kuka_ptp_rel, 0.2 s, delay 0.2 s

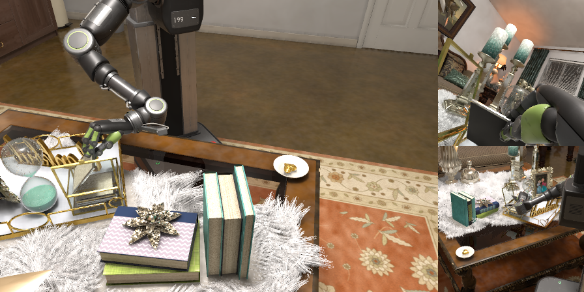R joints 22 59 126 94 -18 108 -48, 441 -441 675, 27 -70 -67, -11 -71 70, 0, tips 16 44 113, 25 61 112, 3 59 114, -12 48 55, -26 45 51. Torso joints 601. Camera 1198 -518 1221, -68 42 -60, 51 86 2

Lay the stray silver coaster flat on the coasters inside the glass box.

PTP_REL {A1 0.05, A2 -1.02, A3 -0.69, A4 -1.96, A5 -0.29, A6 -0.83, A7 1.01}
GRIP(0.0)
SET_index({index_x -0.4, index_y -0.1, index_z 0.9})
SET_middle({middle_x -0.4, middle_y -0.2, middle_z 0.8})
